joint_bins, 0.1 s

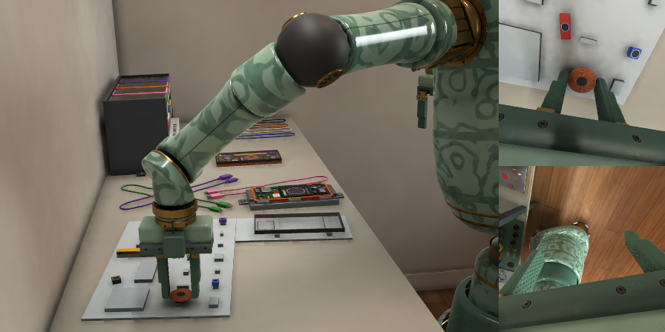R joints 102 61 -109 128 -126 91 -139, 379 -254 890, -1 0 -100, 0 -100 0, 110. L joints 73 101 -105 89 113 -58 -41, 253 643 792, 0 0 -100, -66 -75 -1, 37. Torso joints 296. Base. Camera -504 1121 1285, 73 -61 -31, -65 -76 -3

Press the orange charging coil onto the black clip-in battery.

128 128 128 128 128 128 128 255 127 130 135 140 122 121 146 74 128 128 128 128
